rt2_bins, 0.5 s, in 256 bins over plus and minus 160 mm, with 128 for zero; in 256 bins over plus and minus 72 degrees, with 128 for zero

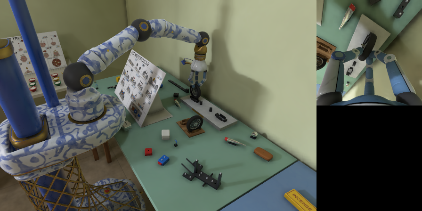R 672 25 120, -4 -1 -100, 100 2 -4, 9, tips 0 -24 147, 5 4 146, -6 4 146. Base. Camera -29 -804 674, 40 74 -54, 87 -49 -3

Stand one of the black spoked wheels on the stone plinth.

0 128 128 117 128 128 128 241 128 128 128 128 128 128 128 128 128 128 128 128
